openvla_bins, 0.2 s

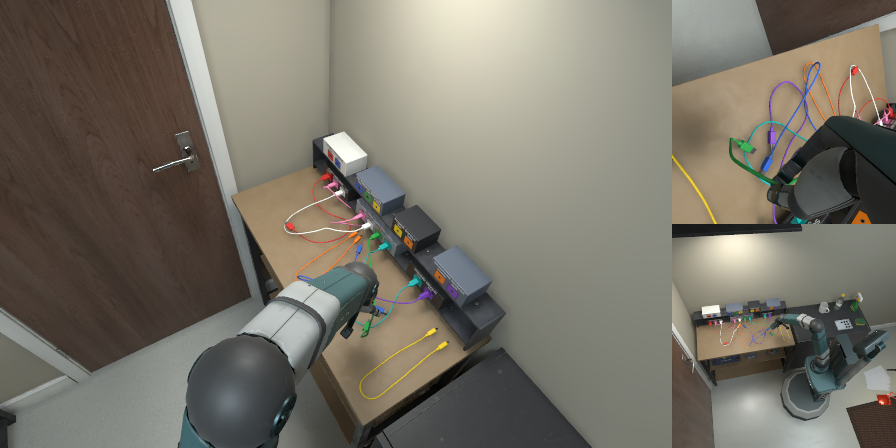R 94 210 884, 60 58 55, -52 -24 82, 0, tips 15 44 123, 16 57 127, 6 44 67. Base. Camera 977, 3 -65 -76

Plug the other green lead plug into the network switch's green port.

128 133 132 128 129 129 0 128 128 128 128 128 128 128 128 128 128 128 128
